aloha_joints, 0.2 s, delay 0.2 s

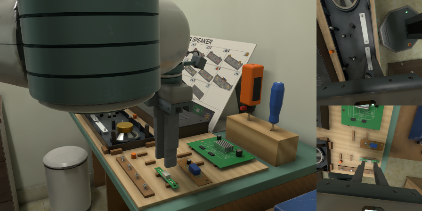R joints 104 78 -105 129 -89 87 58, 430 -418 868, 0 0 -100, -15 -99 0, 32. L joints 89 21 -95 123 86 -87 4, 448 28 829, 0 1 -100, -99 14 0, 20. Torso joints 610. Base. Camera 97 -878 1167, 54 78 -31, 82 -57 -1
[1.549, 0.368, -1.654, 2.141, 1.503, -1.512, 0.065, 0.15, 1.815, 1.368, -1.836, 2.248, -1.552, 1.520, 1.019, 0.25, 0.610, 0.000, 0.000, 0.000]

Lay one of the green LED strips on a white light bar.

[1.549, 0.368, -1.654, 2.141, 1.503, -1.511, 0.065, 0.15, 1.748, 1.364, -1.863, 2.242, -1.619, 1.454, 1.012, 0.25, 0.610, 0.000, 0.000, 0.000]
